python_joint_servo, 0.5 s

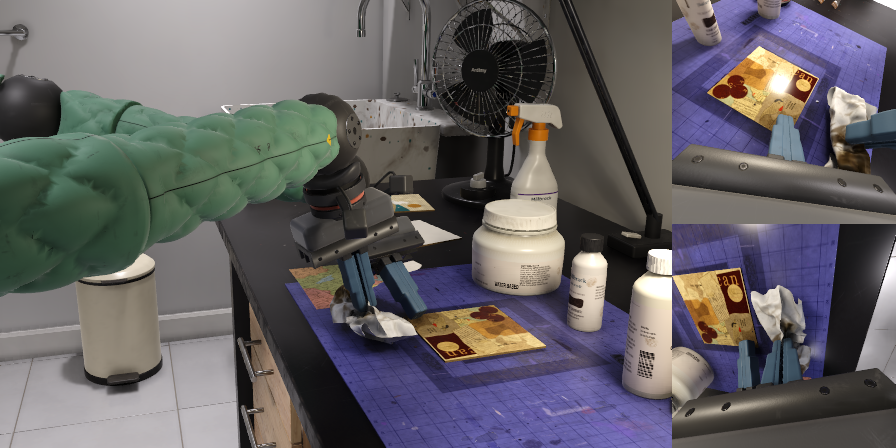R joints 80 25 -84 74 71 -77 -50, 990 -68 811, 26 6 -96, -95 -16 -26, 2. L joints 76 18 -86 55 -64 42 -50, 1066 -43 780, 28 -72 -64, -93 -36 0, 0. Torso joints 567. Camera 743 -851 1144, 25 93 -28, 96 -27 -1
right.servo_j([1.394, 0.430, -1.458, 1.293, 1.240, -1.338, -0.869])
right.gripper.move(0.002)
left.servo_j([1.333, 0.317, -1.497, 0.962, -1.123, 0.740, -0.881])
left.gripper.move(0.000)
torso.move(0.567)

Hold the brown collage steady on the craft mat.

right.servo_j([1.388, 0.430, -1.459, 1.294, 1.235, -1.332, -0.867])
right.gripper.move(0.000)
left.servo_j([1.349, 0.332, -1.505, 0.989, -1.131, 0.746, -0.853])
